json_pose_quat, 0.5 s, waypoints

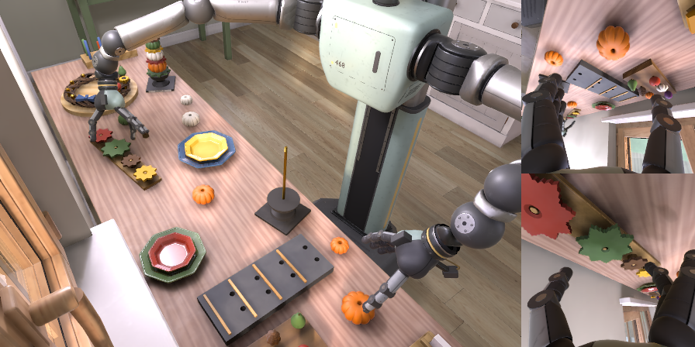R 684 -511 82, 33 43 -84, -79 62 0, 110, tips 0 -65 145, 23 103 129, 0 63 147, -23 103 129. L 523 384 159, 29 -46 -84, 85 53 0, 126, tips 0 76 145, 23 -74 147, 0 -74 147, -23 -74 147. Base. Camera 977 560 839, -48 -55 -68, -75 66 -1
{"right": {"position": [0.684, -0.511, 0.082], "rotation": [0.253, -0.420, 0.862, 0.125], "gripper": 0.110, "thumb": [0.000, -0.065, 0.145], "index": [0.023, 0.103, 0.129], "middle": [0.000, 0.063, 0.147], "ring": [-0.023, 0.103, 0.129]}, "left": {"position": [0.523, 0.384, 0.159], "rotation": [0.249, 0.466, 0.838, -0.138], "gripper": 0.126, "thumb": [0.000, 0.076, 0.145], "index": [0.023, -0.074, 0.147], "middle": [0.000, -0.074, 0.147], "ring": [-0.023, -0.074, 0.147]}, "base": [0.000, 0.000, 0.000]}

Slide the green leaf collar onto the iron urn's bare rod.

{"right": {"position": [0.685, -0.513, 0.044], "thumb": [0.000, -0.064, 0.146], "middle": [0.000, 0.064, 0.147]}, "left": {"rotation": [0.249, 0.466, 0.838, -0.139]}}
